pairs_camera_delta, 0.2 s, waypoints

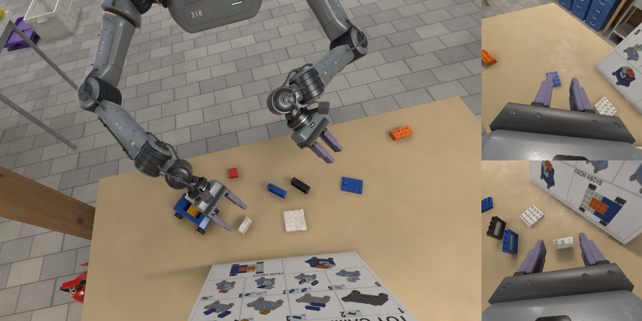R -16 167 722, 73 63 29, -54 78 -32, 65. L 260 -20 686, 72 67 17, -62 73 -28, 34. Camera 785, -15 -47 -87

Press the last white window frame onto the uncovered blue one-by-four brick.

R: position x=+16 y=+15 z=+10 | L: position x=+0 y=+0 z=+0
